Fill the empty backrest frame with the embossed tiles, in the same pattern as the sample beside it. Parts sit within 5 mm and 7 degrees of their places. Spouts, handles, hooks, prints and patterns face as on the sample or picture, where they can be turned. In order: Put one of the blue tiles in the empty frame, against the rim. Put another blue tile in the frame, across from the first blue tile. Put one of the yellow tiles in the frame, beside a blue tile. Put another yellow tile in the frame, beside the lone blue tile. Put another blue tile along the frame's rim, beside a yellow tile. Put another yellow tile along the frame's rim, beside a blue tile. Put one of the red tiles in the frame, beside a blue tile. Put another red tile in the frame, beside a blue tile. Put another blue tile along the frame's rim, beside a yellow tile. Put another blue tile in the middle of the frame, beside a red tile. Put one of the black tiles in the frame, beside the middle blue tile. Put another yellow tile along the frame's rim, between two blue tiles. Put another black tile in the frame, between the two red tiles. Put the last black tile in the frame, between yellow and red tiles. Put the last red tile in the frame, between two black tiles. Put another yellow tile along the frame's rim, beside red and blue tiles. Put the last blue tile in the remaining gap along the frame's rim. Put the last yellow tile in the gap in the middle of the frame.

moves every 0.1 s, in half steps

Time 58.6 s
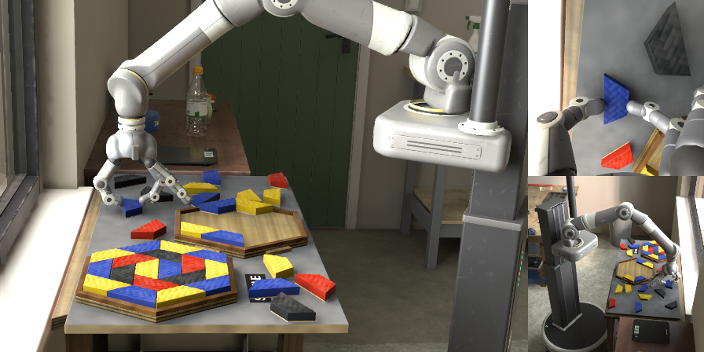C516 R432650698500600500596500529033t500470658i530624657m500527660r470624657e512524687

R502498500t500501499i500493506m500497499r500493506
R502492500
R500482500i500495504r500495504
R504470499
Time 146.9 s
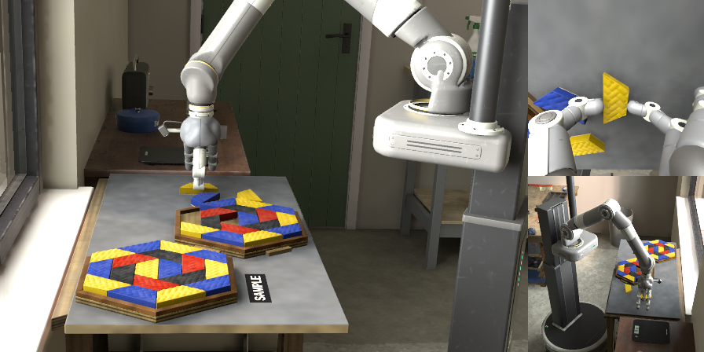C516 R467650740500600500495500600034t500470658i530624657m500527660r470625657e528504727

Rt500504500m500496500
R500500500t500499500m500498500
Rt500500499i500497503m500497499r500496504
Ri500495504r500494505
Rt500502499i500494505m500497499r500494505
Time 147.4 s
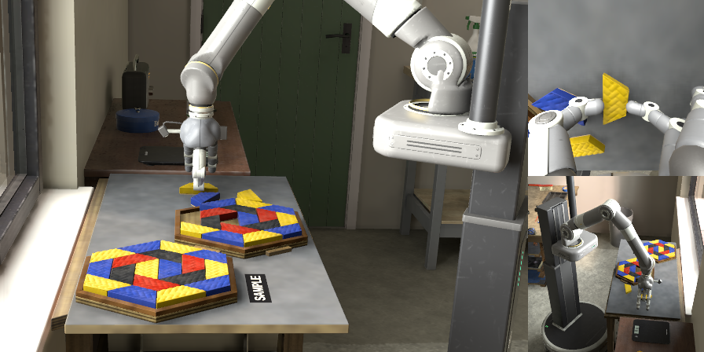C516 R467650740500600500495500600033t500469658i530622659m500526660r470622660e528504727

R500492500i500494505r500496503
R500482498i500495504r500495504
R501470494500498500500i500495504r500495504
R501462484500494500500
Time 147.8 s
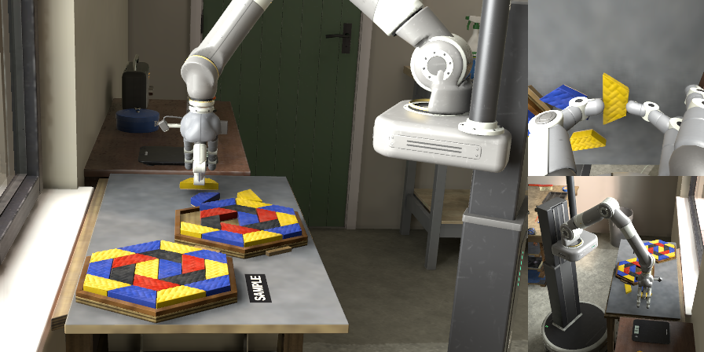C516 R468645739500600500494500600033t500470658i530615665m500526660r470615665e530501726

R500458465500488500500e519472488
R500460443500482500500e519472480
R503470423500476498500
R504478407500472498500
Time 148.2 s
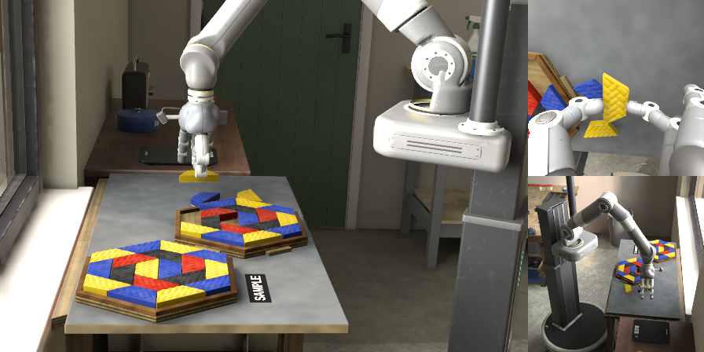C516 R468638725500600500478500598033t500470658i530614666m500526660r470614666e533495721

R504490400500470500500
R504498400500470500500
R506504399498470500500
R504506400498470500500
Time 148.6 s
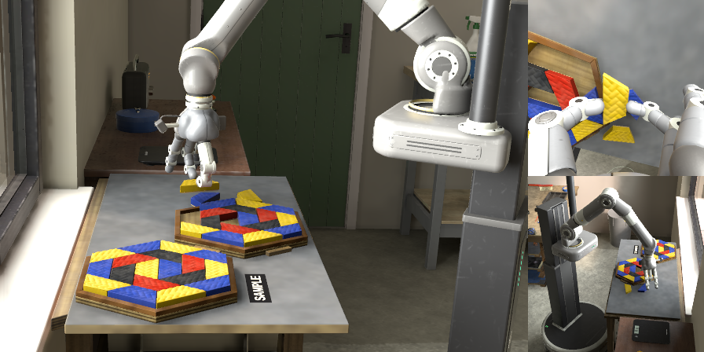C516 R468637703500600500457500590033t500470658i530614666m500526660r470614666e533493712

R503508411500472500500
R502512425500476500500
R502510445498484500500
R501508467498490500500
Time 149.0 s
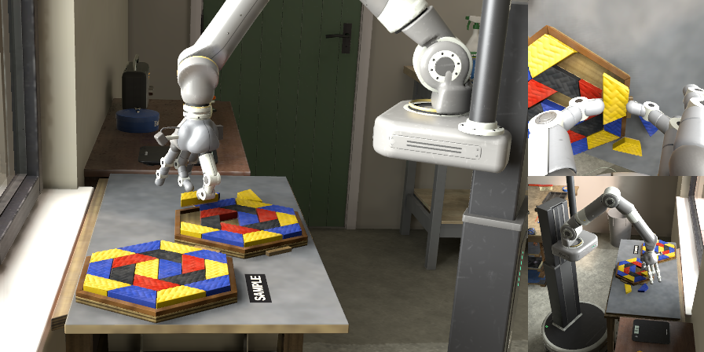C516 R469640688500600500443500582033t500470658i530613666m500526660r470614666e531495705

R501502488
R500500498
hold
R500500500
hold
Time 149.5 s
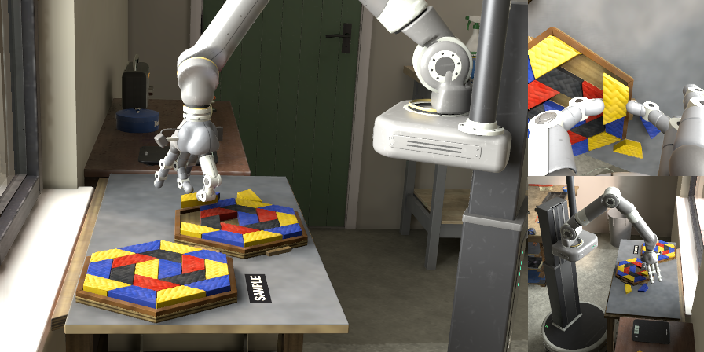C516 R469640687500600500442500581033t500470658i530613666m500526660r470614666e530495704

R500508500
R500514502
R500518502
R500518500
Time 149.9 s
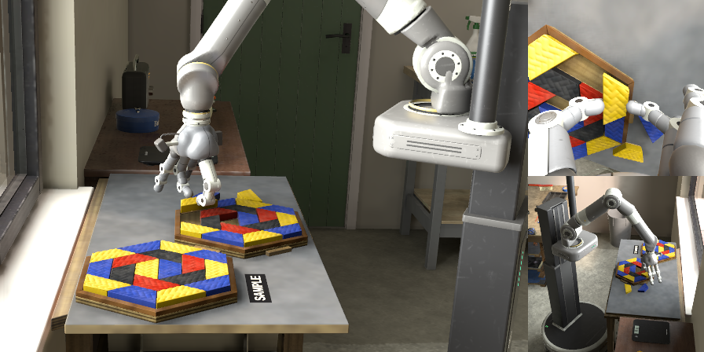C516 R469643687500600500442501581033t500470658i530613666m500526660r470614666e529497704

R500514498
R500510500502500500500m500498499
R500508502t500501500m500499500
R500506500t500499500m500501500
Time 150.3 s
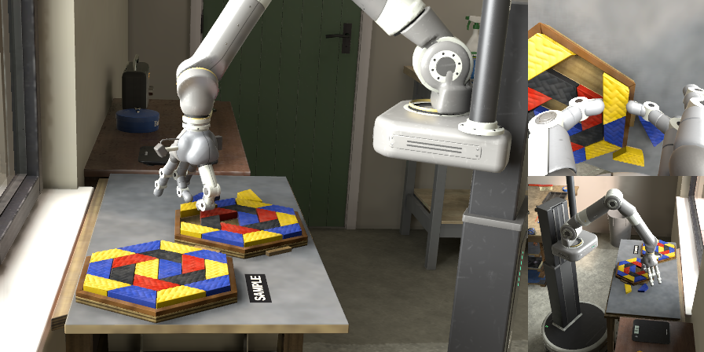C516 R469646687500600500442500581033t500470658i530613666m500526660r470614666e527498703

R500504500t500497500m500502500
Rt500496500m500504500
Ri500505496m500505500r500505496
Ri500508494r500508494
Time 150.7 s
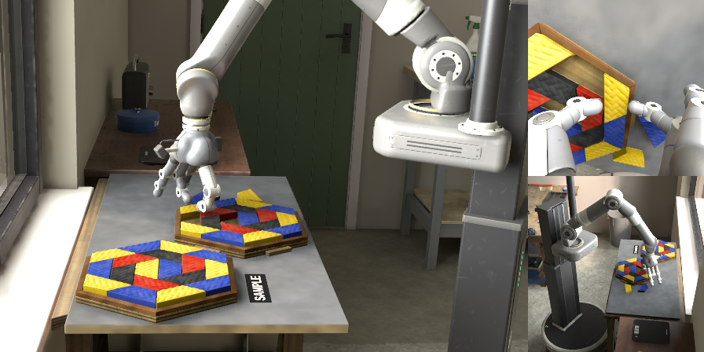C516 R469646687500600500442500581040t500466658i530616664m500530660r470616664e527499703

Ri500509493r500508493
Ri500506495r500506495
R500492502e504496511
R501484504500498500500i500502498r500502498
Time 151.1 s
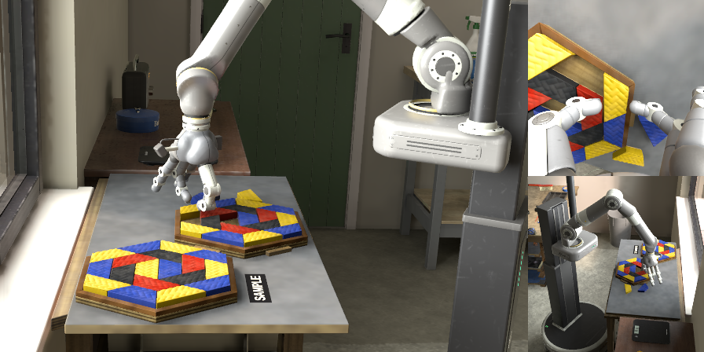C516 R469645687500600500442500581042t500466658i530623658m500532660r470624658e527498704

R502476511500494500500r500501499
R501472523500488500500
R502474539500482500500
R505482552498476500500
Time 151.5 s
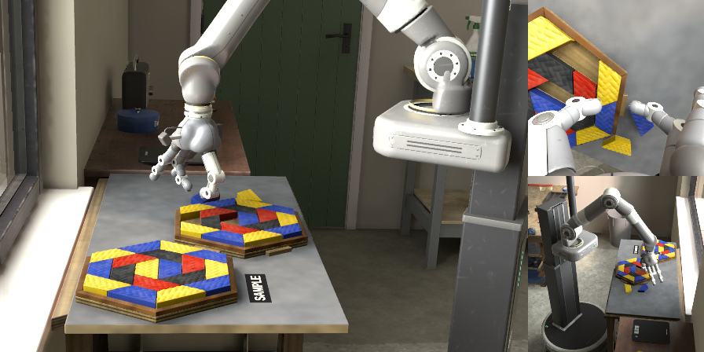C516 R469640692500600501435499576043t500466658i530624657m500532660r470625657e531495708

R505490561498472500500
R506498565500470500500
R506504565500468500500
R506506565500468500500
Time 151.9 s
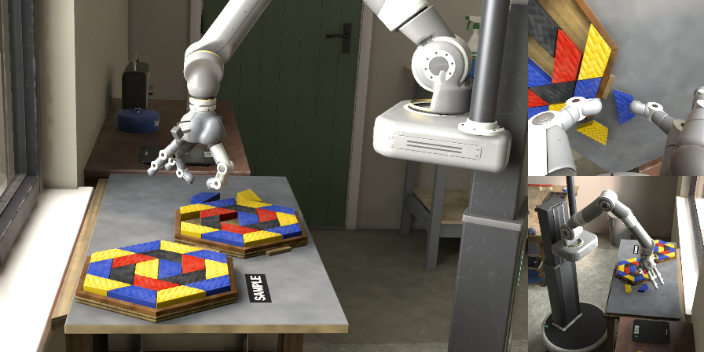C516 R470639706500600500419500559043t500466658i530624657m500532660r470625657e533494718

R505510561500472500500
R503512550500476500500
R502510535500484500500
R502506521500490500500
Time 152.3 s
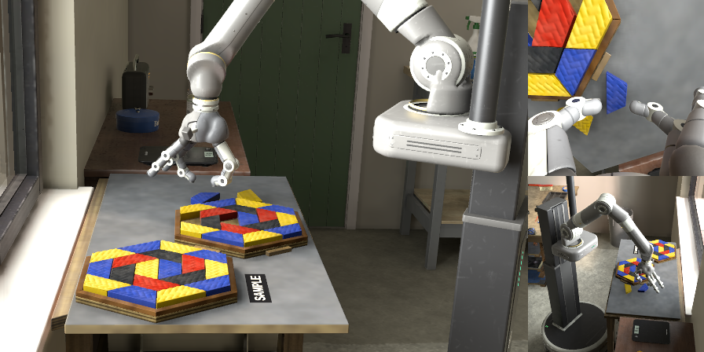C516 R471641718500600499409500542043t500466658i530624657m500532660r470625657e534496726

R500504510
R500502502
hold
hold
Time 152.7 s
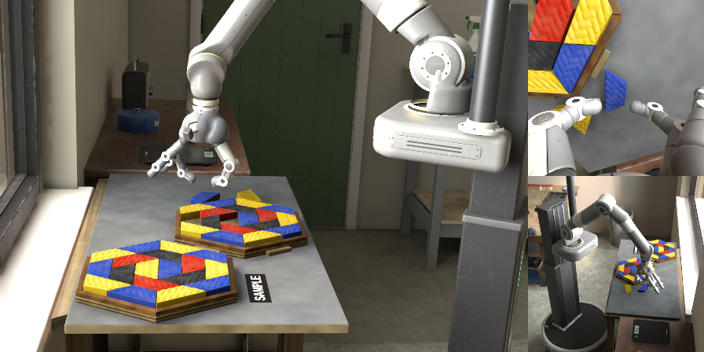C516 R471642718500600500409500541043t500466658i530624657m500532660r470625657e534496727

R500514500
R500530500
R500536498
R500532500t500506500m500495500
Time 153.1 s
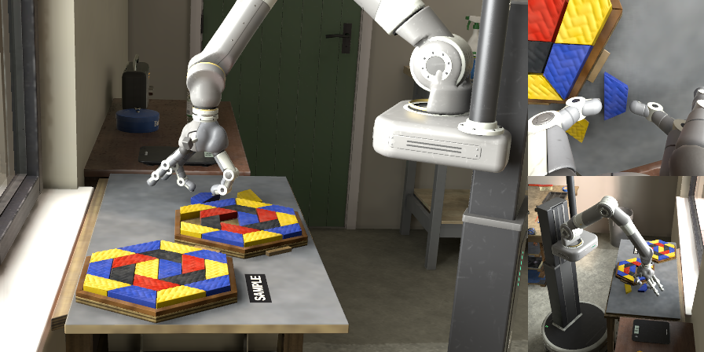C516 R471648718500600500409500541042t500466658i530624657m500532660r470625657e531500727

R500522500
R500512500t500506500m500495500
Rt500504500m500495500
Rt500499499m500498499
Rt500499499i500496503m500497499r500496503
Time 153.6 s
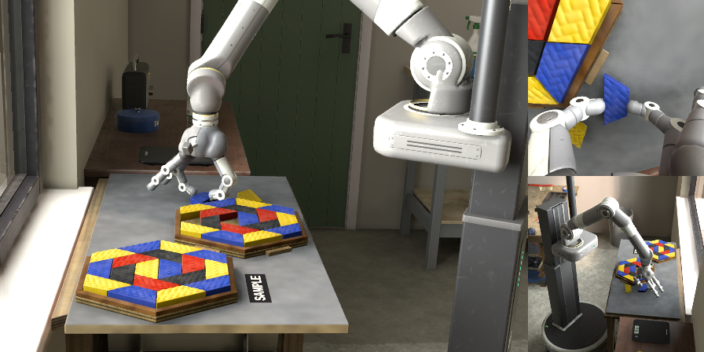C516 R471650718500600500409500541033t500470659i530624657m500527661r470625657e530501727

Rt500501498i500493506m500496498r500495505
R500498500t500502499m500497499r500493506
R500492500i500495504r500493505
R500482498i500495504r500496503
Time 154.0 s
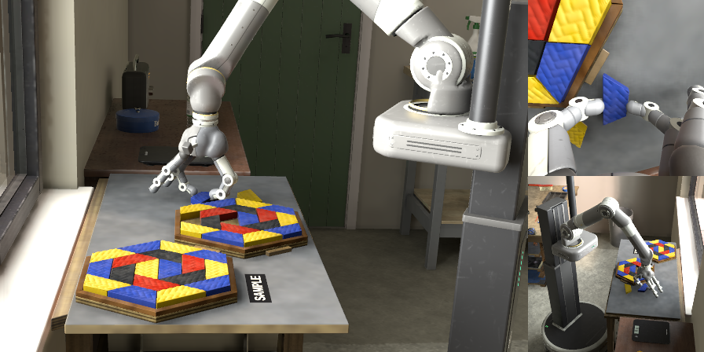C516 R471650718500600500409500541033t500469658i530618662m500526660r470619662e530501727

R501470494500498500500r500497502
R501462486500496498500i500497502r500498502
R497460469500490498500
R495462450500484500500
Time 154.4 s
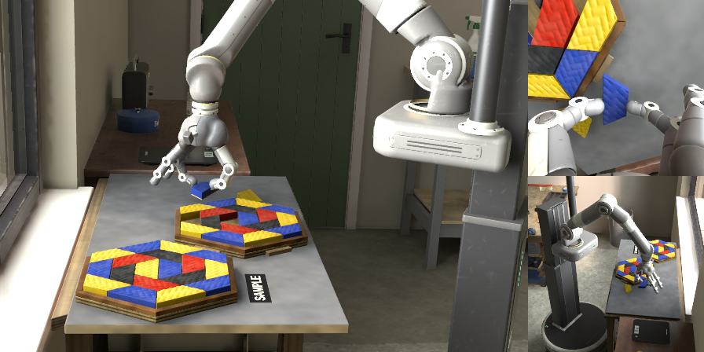C516 R471642714500600500407500537033t500469658i530613666m500526660r470614666e533497724

R495468429500478500500r500500499e506486475
R494478415500474500500e498494471
R493490410500472500500r500499500e489500465
R494498408500472500500e483506464
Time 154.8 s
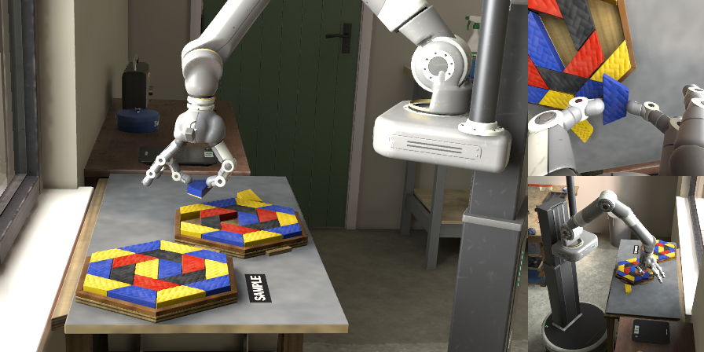C516 R470637697500600500402500519033t500469658i530613666m500526660r470613665e533495718

R494502408500472500500
R495506411500472500500
R495510419500476500500
R495512431500480500500
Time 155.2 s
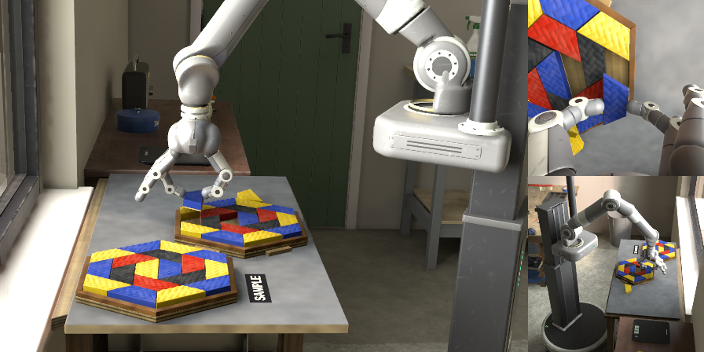C516 R468638679500600500400500501033t500469658i530613666m500526660r470613666e529498709

R496510452498484500500
R498506471498490502500
R501502488
hold
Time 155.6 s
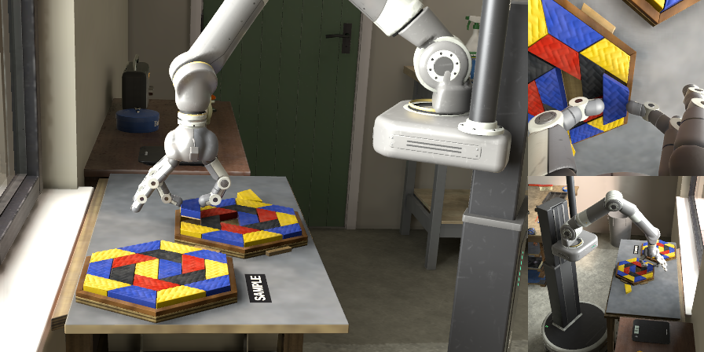C516 R468640670500600500400500490033t500469658i530613666m500526660r470613666e526500706

R500500500500500500500
R500500502
hold
hold
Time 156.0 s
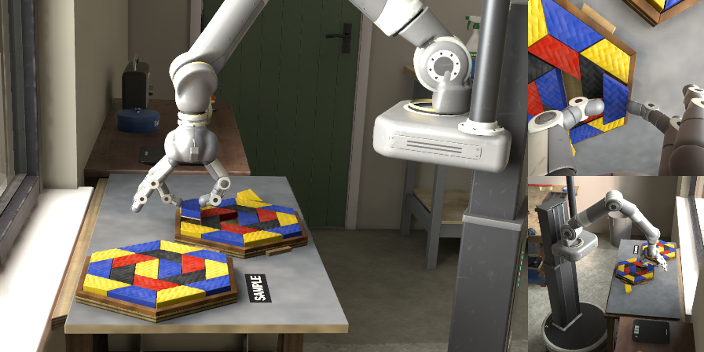C516 R468640670500600500400500490033t500469658i530613666m500526660r470613666e526500706

R500508500
R500516500
R500518500
R500516500
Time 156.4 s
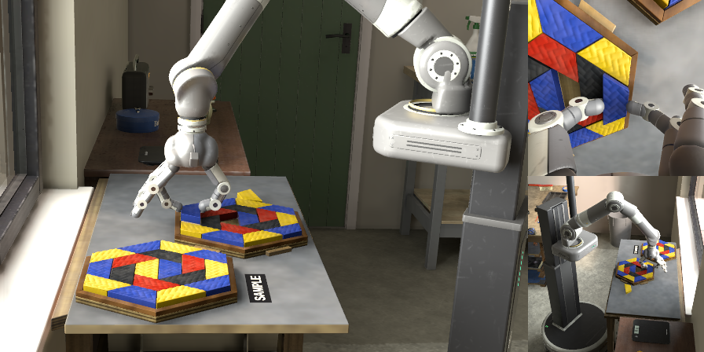C516 R468643670500600500400500490033t500469658i530613666m500526660r470613666e525501705

R500514500
R500512498m500498499
R500508498t500501500m500499500
R500506500t500499500m500501500
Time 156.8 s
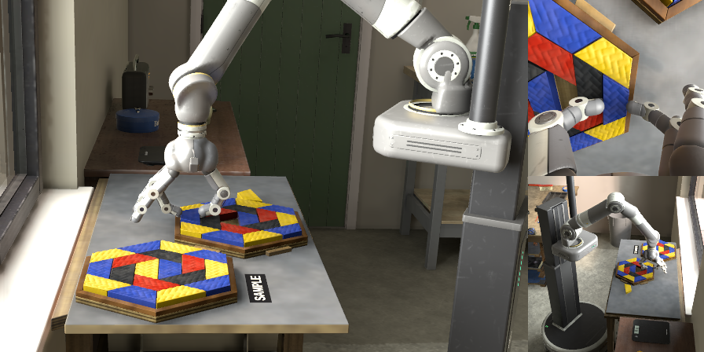C516 R468645670500600500400500490033t500469658i530613666m500526660r470613666e524503705

Rt500497500m500502500
Rt500496500m500504500
Ri500505496m500505500r500506496
Ri500508494r500509494
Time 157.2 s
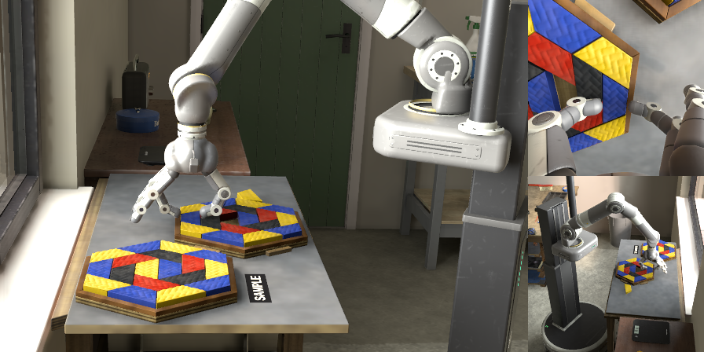C516 R468646670500600500400500490041t500466658i530616664m500530660r470616664e524503705

Ri500509493r500509493
Ri500507495r500505495
R502492500r500502498
R503484503r500503497
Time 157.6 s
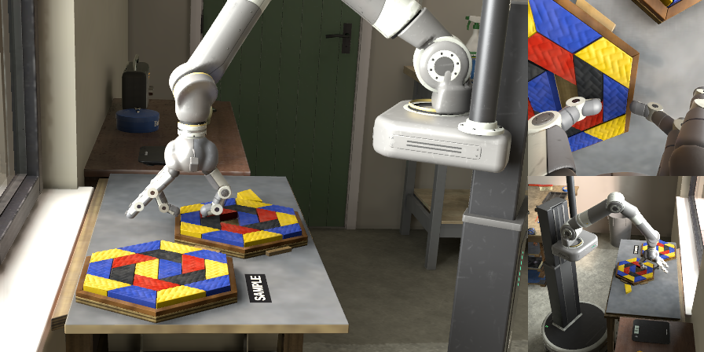C516 R468645670500600500400500490043t500466658i530624657m500532660r470620662e524503705

R509478516500498500500i500501499r500503497
R517474533500496500500r500503497
R531474556500494500500r500503497
R541482575500492502500r500507494
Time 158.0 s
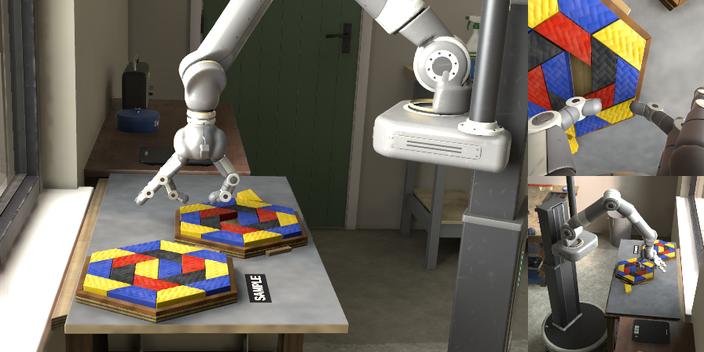C516 R473640679499600500401499487043t500465658i530625657m500532660r470618663e529497709

R549490586500490502500r500507494e539470554
R551498593500490502500r500505496
R551500595500490502500r500503497
R551500593500490502500
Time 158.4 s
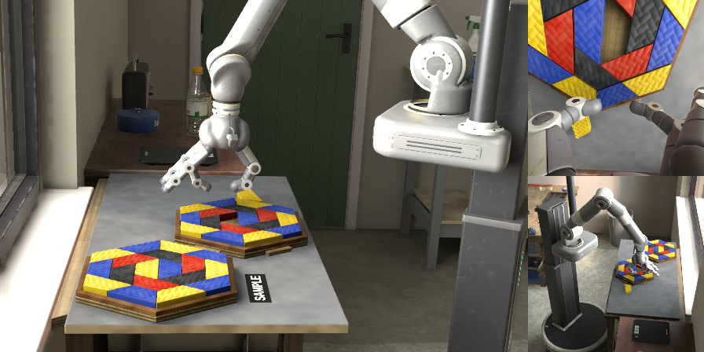C516 R484639699497600499402496479043t500465658i530625657m500532660r470624658e539490721

R551502593500490500500
R552506591500490500500
R545510584500490502500
R539512572500492502500
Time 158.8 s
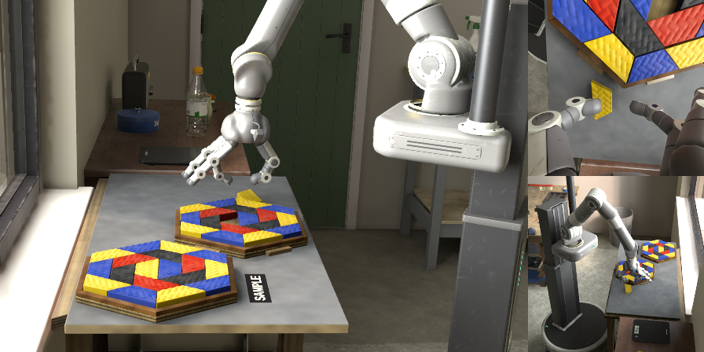C516 R495640718495600498404495471043t500465658i530625657m500532660r470625657e547487731

R528510551
R516508530502498500500
R508504512502498500500
hold
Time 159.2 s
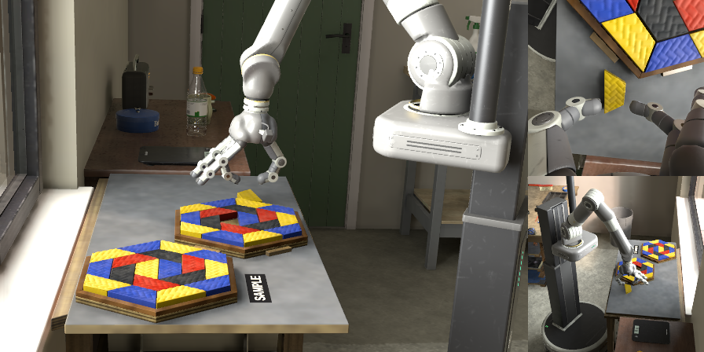C516 R498642724494600498405494469043t500465658i530625657m500532660r470625657e550487735

R500500500
hold
R500502500
R500516500
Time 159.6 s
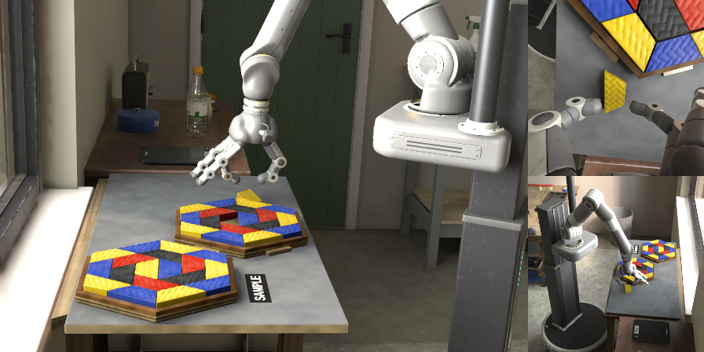C516 R498642724495600499405494469043t500465658i530625657m500532660r470625657e550487735

R500530500
R500534500
R500532500t500506500m500496500
R500522500m500495500
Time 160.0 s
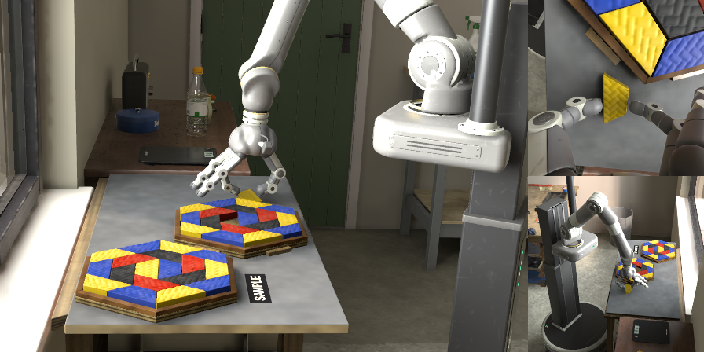C516 R498650724495600498405495469039t500468658i530625657m500530660r470625657e544491735

R500510500t500506500m500495500
R500502500t500504500m500495500
Rt500498500m500499500
Rt500499499i500496503m500497498r500496504
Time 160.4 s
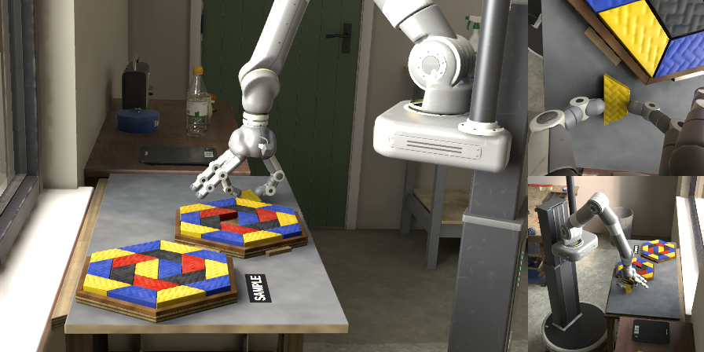C516 R498650724495600499405495469033t500471658i530625657m500527661r470625657e543492734

Ri500494505r500493506
Rt500501499i500493506m500497499
R500498500t500502500i500494505
R500496500i500494504m500498500r500496503
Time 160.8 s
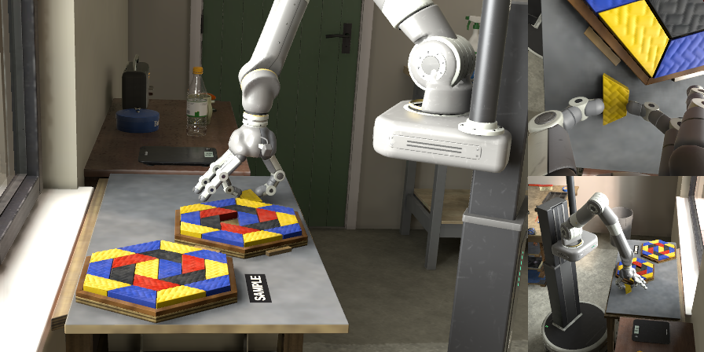C516 R498650724495600499405495469033t500469658i530618663m500526660r470618662e543492734

R500490500i500496503r500496503
R500482500r500496503
R499472494
R497464485e524482501
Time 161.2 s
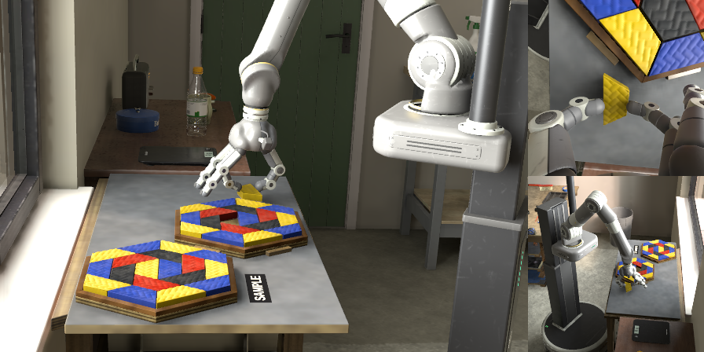C516 R498645723495600499405494469033t500470658i530614666m500527660r470614666e546489734

R493460466500504500500
R492462445500508498500
R489470422500510498500
R484480406500510500500
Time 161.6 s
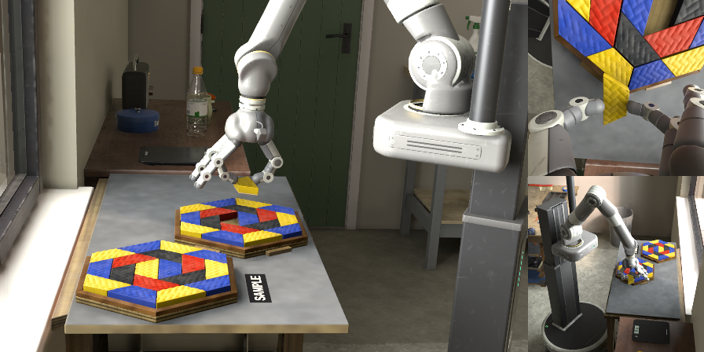C516 R496638712495600499404495474033t500470658i530614666m500527660r470614666e548485728

R483490402498510500500
R483498402498512500500
R483504400500512500500
R483506402500510500500
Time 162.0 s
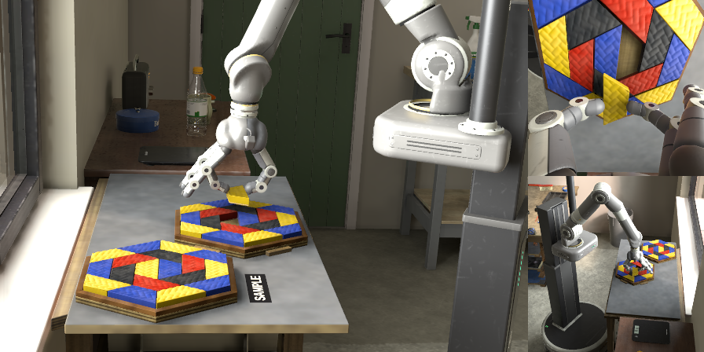C516 R492638687495600500401495484033t500470658i530614666m500527660r470614666e543485714

R485510411500510500500
R488510426498508502500
R491510447498506502500
R497508469500504500500
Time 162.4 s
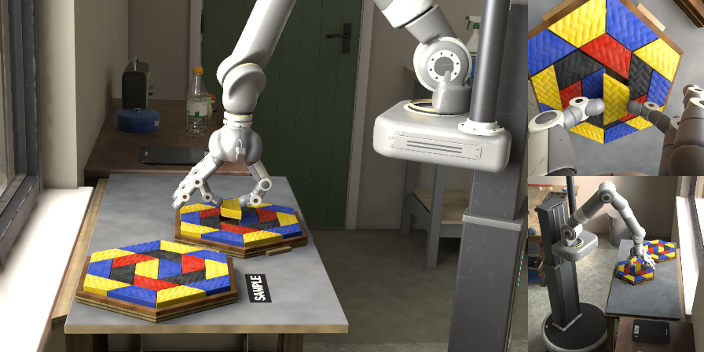C516 R489640673495600500401495490033t500470658i530614666m500527660r470614666e538488704

R497504485
hold
hold
R502498502
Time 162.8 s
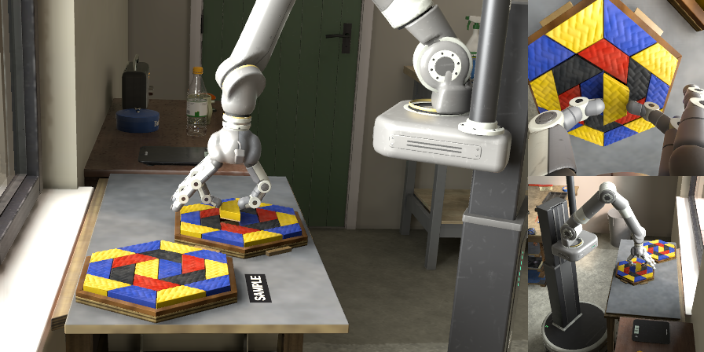C516 R489640672495600500401495490033t500470658i530614666m500527660r470614666e537489703

hold
hold
R500508500
R500516500
R500518500
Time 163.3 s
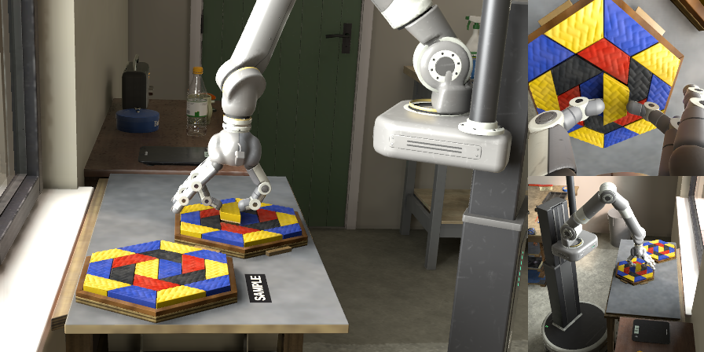C516 R489642672495600500401495490033t500470658i530614666m500527660r470614666e536489702

R500516500
R502512500
R502506500
R500504500
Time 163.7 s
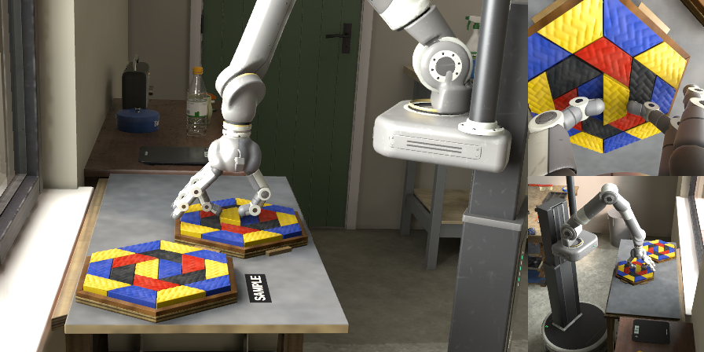C516 R489645672495600500401495490033t500470658i530614666m500527660r470614666e534491701

hold
R500502502
hold
hold
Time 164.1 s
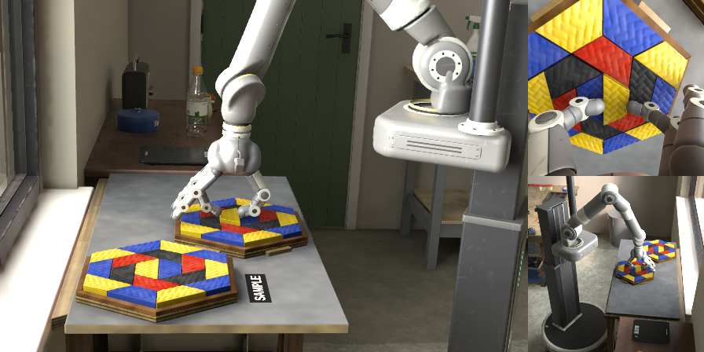C516 R489645672495600500401495490033t500470658i530614666m500527660r470614666e534491701

hold
Rm500499500
R500502500t500499500m500499500
Rt500498500m500502500
R500496500t500497500m500503500
